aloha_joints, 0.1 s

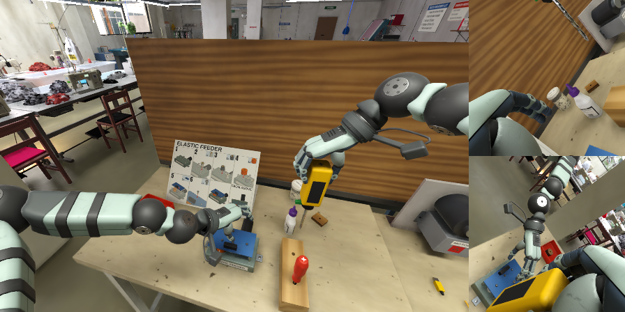R joints 154 23 28 84 -14 -70 -63, 474 -102 406, 0 0 -100, -4 100 0, 35, tips 14 9 105, 19 57 105, 4 58 105, -9 58 102. L joints 116 50 60 131 21 26 -56, 472 54 194, 22 -32 -92, -77 53 -37, 64, tips 13 -1 105, 20 -78 106, 6 -78 105, -8 -34 55. Torso joints 782. Base. Camera 142 16 673, 81 14 -56, 17 -99 0
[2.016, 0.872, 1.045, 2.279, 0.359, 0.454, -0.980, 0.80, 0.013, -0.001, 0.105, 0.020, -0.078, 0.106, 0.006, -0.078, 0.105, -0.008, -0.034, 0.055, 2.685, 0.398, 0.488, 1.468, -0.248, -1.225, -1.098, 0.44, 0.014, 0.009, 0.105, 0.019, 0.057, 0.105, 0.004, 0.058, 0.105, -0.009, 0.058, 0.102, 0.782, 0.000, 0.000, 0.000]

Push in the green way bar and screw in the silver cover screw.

[1.990, 0.930, 1.054, 2.233, 0.229, 0.277, -1.172, 0.80, 0.013, -0.001, 0.105, 0.020, -0.079, 0.105, 0.006, -0.078, 0.105, -0.008, -0.034, 0.054, 2.684, 0.397, 0.489, 1.464, -0.248, -1.227, -1.098, 0.25, 0.016, 0.055, 0.088, 0.017, 0.033, 0.094, 0.005, 0.044, 0.099, -0.009, 0.053, 0.101, 0.783, 0.000, 0.000, 0.000]
